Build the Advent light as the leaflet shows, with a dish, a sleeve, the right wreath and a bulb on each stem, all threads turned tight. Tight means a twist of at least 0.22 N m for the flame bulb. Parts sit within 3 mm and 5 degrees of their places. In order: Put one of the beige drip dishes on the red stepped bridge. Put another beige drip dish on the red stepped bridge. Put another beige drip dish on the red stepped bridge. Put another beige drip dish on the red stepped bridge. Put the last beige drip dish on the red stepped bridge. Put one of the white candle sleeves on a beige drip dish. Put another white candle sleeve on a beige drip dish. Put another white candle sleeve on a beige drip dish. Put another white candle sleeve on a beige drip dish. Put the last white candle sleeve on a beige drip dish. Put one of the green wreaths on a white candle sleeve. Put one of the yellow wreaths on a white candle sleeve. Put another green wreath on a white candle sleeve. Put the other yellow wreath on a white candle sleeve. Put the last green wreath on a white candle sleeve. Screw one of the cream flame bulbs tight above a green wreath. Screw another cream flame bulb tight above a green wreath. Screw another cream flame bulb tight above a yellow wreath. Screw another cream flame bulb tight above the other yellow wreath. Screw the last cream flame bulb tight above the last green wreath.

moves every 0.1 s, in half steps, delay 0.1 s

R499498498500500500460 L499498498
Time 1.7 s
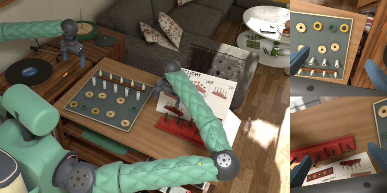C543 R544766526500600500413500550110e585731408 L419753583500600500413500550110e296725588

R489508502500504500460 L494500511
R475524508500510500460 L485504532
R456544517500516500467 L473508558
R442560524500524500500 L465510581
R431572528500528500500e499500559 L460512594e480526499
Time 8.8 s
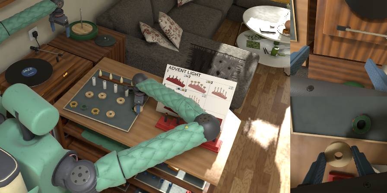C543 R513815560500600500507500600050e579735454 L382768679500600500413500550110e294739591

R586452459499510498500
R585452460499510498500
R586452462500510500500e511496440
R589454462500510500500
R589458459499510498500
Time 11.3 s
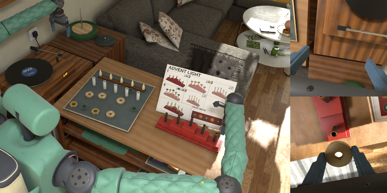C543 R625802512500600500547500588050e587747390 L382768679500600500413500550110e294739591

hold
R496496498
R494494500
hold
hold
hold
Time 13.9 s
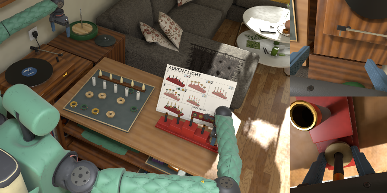C543 R617828515500600500547500588054e588753393 L382768679500600500413500550110e294739591

hold
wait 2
R497474497
R496450498
R487428503
R474414507e499476514
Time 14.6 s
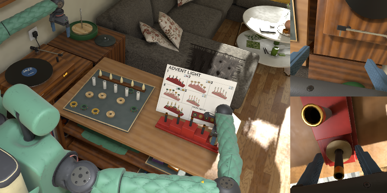C543 R617823515500600500547500588063e588752392 L382768679500600500413500550110e294739591

R457410514e499470520
R439418519e500470527
R423434525e501474534
R414446530e500474537
R406458532
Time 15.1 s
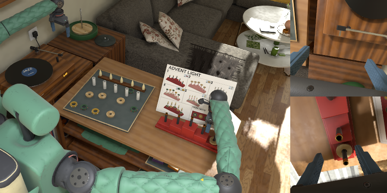C543 R604802520500600500547500588063e588746393 L382768679500600500413500550110e294739591

R404466530
R400478531
R400488531e499478551
R400502531e499478557
R402508530e499484559
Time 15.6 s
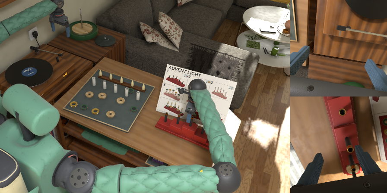C543 R575795530501600500547500588063e587739404 L382768679500600500413500550110e294739591

R403518532e498488565
R404524530e497490569
R407526531e497494569
R404526530e494490575
R404526530
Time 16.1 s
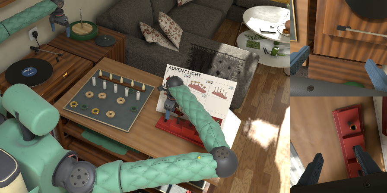C543 R548802539501600500547500588063e586735420 L382768679500600500413500550110e294739591

R404526530
R407526531e486496587
R404526530e483494590
R406526529e480496589
R403526529e477500592
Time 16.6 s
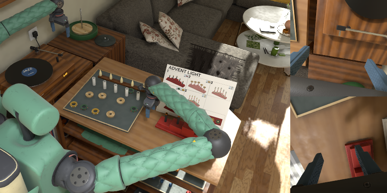C543 R522810548501600499547500588063e582733441 L382768679500600500413500550110e294739591

R404524530e474500592
R407526531e469504596
R406526529e467506596
R406526529e462508594
R406526529e458512595
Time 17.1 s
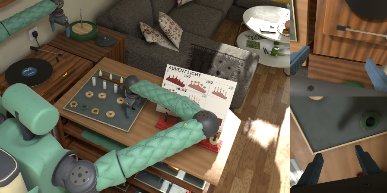C543 R496817557501600499547500588063e574732465 L382768679500600500413500550110e294739591

R404526530e454514596
R412526529e453516592
R420526524e456520581
R441522517e463516561
R464516510
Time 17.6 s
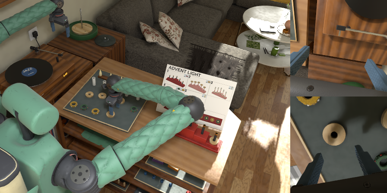C543 R473825564501600499547500588063e564734484 L382768679500600500413500550110e294739591

R484508503
hold
hold
hold
hold
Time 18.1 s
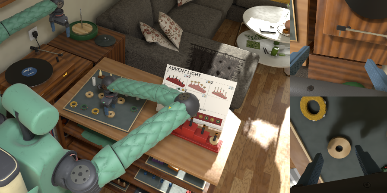C543 R469827566500600500547500588063e561734488 L382768679500600500413500550110e294739591

hold
hold
R503498497
hold
R502498496
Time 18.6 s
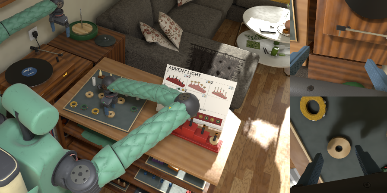C543 R469827566500600500547500588063e561734488 L382768679500600500413500550110e294739591

hold
hold
R502516499
R503534497
R502536496
R500524497
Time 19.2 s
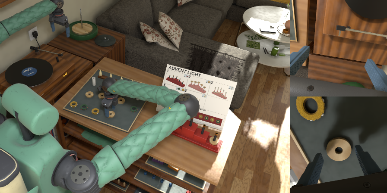C543 R469833566500600500547500588063e561738489 L382768679500600500413500550110e294739591

R500512497
hold
R500498497
R500498497501500502478
hold
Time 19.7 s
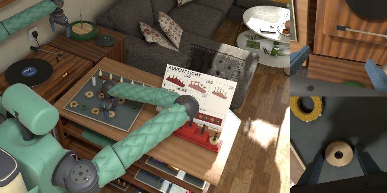C543 R469835566500600500547500588063e561739489 L382768679500600500413500550110e294739591

hold
hold
hold
hold
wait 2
R503476497
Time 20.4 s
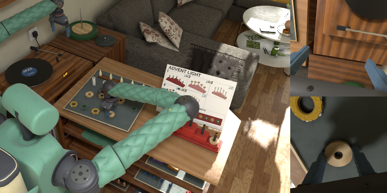C543 R469836566500600500547500588050e562739489 L382768679500600500413500550110e294739591

R513458494
R542452484e518478466
R571454475e532486445
R584458469e540496433
R593462467e540500428
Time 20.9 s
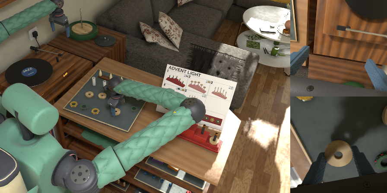C543 R480825562500600500547500588050e567735480 L382768679500600500413500550110e294739591

R594462468e536498426
R594462468e533498426
R591462468
R591462468
R591464468
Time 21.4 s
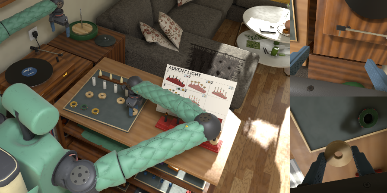C543 R505816554499600500546500589050e578733456 L382768679500600500413500550110e294739591

R596462467e520502429
R593462467e516498433
R593462467
R591462468
R591464468499502498500
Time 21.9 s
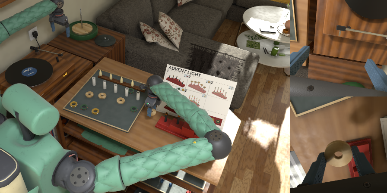C543 R534805545499600500546500589050e585734429 L382768679500600500413500550110e294739591

R593462467e506506452
R591462468e506506449
R596464467e505508454
R596468467e504510459
R596472467e504512462
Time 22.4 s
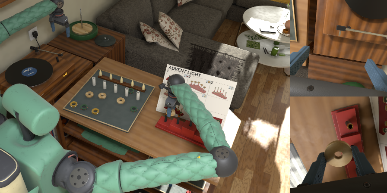C543 R560796536500600500547500588050e587736412 L382768679500600500413500550110e294739591

R596480467e502510469
R597488465e502514472
R600492466e502514475
R597496465
R596500467
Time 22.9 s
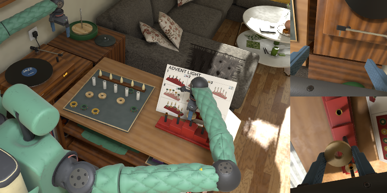C543 R586793527499600500547500588050e587740400 L382768679500600500413500550110e294739591

R593508467
R581512471
R558514478e501506502
R538512486e501500507
R516504494
